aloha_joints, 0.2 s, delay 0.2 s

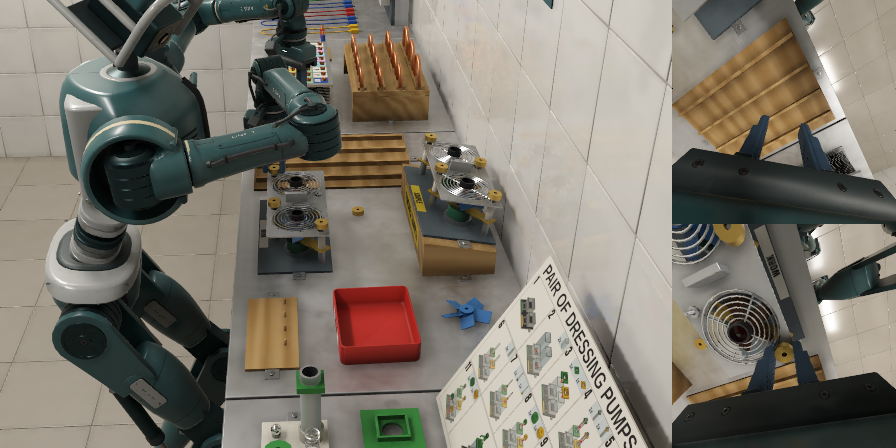R joints 96 -9 -89 97 -84 91 -152, 289 128 103, 1 -2 -100, -98 20 -1, 25. L joints 120 79 -101 120 -76 103 -97, 347 350 177, -1 0 -100, -66 75 1, 42. Torso joints 353. Base. Camera 223 -1543 942, 10 86 -51, 99 -12 0
[2.088, 1.383, -1.762, 2.095, -1.323, 1.804, -1.686, 0.38, 1.676, -0.157, -1.549, 1.693, -1.467, 1.583, -2.658, 0.22, 0.353, 0.000, 0.000, 0.000]

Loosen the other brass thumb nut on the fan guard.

[2.087, 1.384, -1.762, 2.094, -1.324, 1.804, -1.687, 0.38, 1.681, -0.164, -1.547, 1.686, -1.474, 1.581, -2.671, 0.36, 0.354, 0.000, 0.000, 0.000]
